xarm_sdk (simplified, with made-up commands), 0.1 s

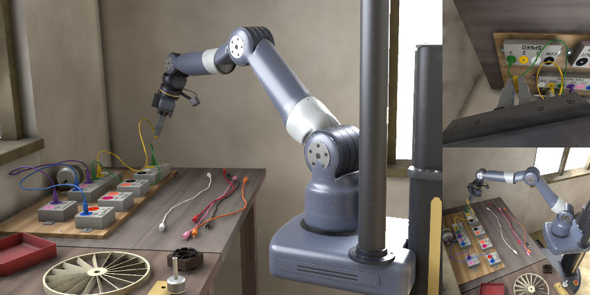R 713 -230 159, 40 4 -92, -52 83 -19, 10. Base. Camera -314 1203 458, 48 -86 -20, -88 -48 -4
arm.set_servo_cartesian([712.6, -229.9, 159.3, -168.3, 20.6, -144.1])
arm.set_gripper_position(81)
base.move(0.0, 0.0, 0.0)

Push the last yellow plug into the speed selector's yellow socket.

arm.set_servo_cartesian([721.1, -219.5, 139.0, -171.9, 28.0, -150.6])
arm.set_gripper_position(3)
base.move(-0.1, 0.0, 0.0)
